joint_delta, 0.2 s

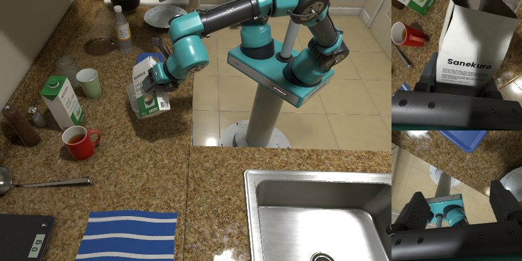R joints -16 15 88 -19 83 20, 556 -272 335, 0 0 -100, 0 -100 0, 94. L joints -19 46 64 13 47 85, 784 6 205, 33 -58 -74, -88 9 -46, 48. Camera 1128 582 792, -42 -46 -78, -74 67 1

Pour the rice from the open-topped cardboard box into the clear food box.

L500499501499499500497
